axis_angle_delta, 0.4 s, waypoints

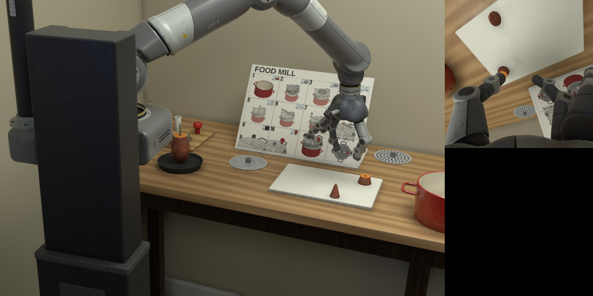R 561 -492 116, 10 -3 -99, 58 81 3, 54, tips 0 -40 176, 30 124 157, 0 38 178, -30 124 157. Base. Camera -1211 -611 791, 90 25 -36, 28 -96 2

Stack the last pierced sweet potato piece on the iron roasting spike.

position: 0.3 -5.8 -3.1; rotation: -0.39 -0.36 -0.85 2.3; gripper: 5.5; thumb: 0.0 0.0 0.0; index: 0.0 0.0 0.0; middle: 0.0 0.0 0.0; ring: 0.0 0.0 0.0
base: 0.0 0.0 0.0
